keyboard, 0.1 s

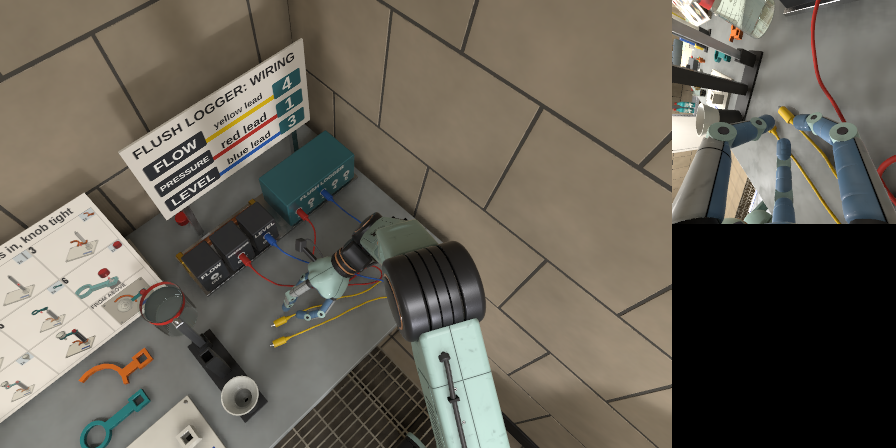R -101 943 307, -69 64 -35, 57 77 29, 26, tips 0 -21 147, 18 10 146, -18 10 146. Base. Camera 995, -1 88 48, 100 1 0

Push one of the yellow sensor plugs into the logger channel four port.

> a3 f2 s2
